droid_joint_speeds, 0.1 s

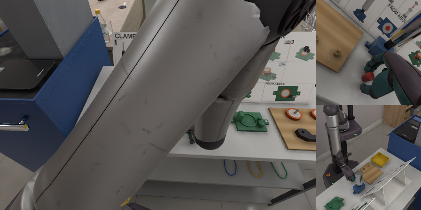R joints 35 49 5 117 116 27 -161, 472 -133 15, 2 1 -100, 96 27 2, 32, tips 15 24 124, 24 70 125, 6 70 125, -10 40 66, -21 39 59. Torso joints 673. Camera 111 -148 594, 61 25 -75, 34 -94 -3

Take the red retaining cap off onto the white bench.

[0.12, -0.39, 0.14, 0.12, -0.46, -0.18, 0.50, 0.41, 0.004, -0.105, -0.001, 0.000, 0.080, 0.005, 0.000, 0.081, 0.000, 0.000, 0.000, 0.000, 0.000, 0.000, 0.000, 0.001]
